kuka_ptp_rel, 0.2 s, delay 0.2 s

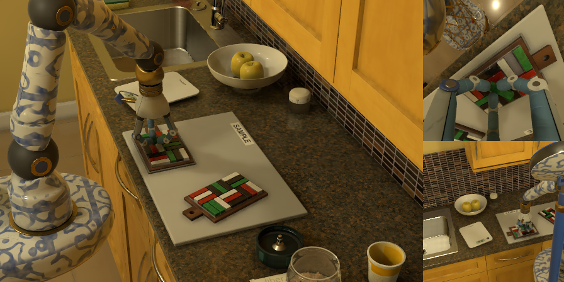R joints -12 10 14 124 -4 47 6, 375 148 48, 0 -1 -100, 92 40 -1, 15, tips 0 -15 132, 14 7 133, -14 7 133. Torso joints 525. Base. Camera 12 -1372 1056, 27 79 -54, 94 -33 -1

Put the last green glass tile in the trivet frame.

PTP_REL {A1 -3.28, A2 1.13, A3 0.08, A4 -0.91, A5 -0.76, A6 0.20, A7 11.30}
GRIP(12.2)
